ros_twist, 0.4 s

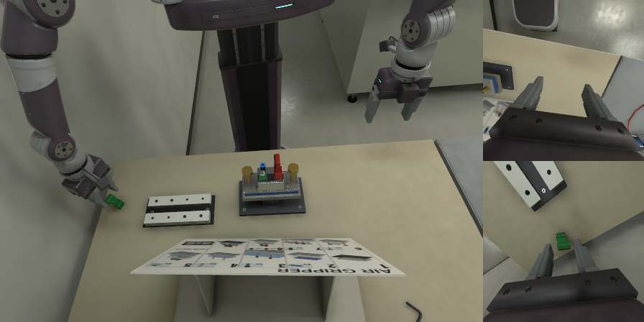R 418 -465 79, 0 0 -100, 87 -49 0, 42. L 386 278 193, 1 0 -100, 12 99 0, 76. Base. Camera 837 -75 719, -59 -2 -81, 11 99 -10

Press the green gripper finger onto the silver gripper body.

right_twist: {linear: {x: 0.000, y: 0.001, z: -0.048}, angular: {x: 0.00, y: 0.00, z: 0.00}}
right_gripper: {position: 0.039}
left_twist: {linear: {x: 0.000, y: 0.000, z: 0.000}, angular: {x: 0.00, y: 0.00, z: 0.00}}
left_gripper: {position: 0.076}
cmd_vel: {linear: {x: 0.000, y: 0.000}, angular: {z: 0.000}}
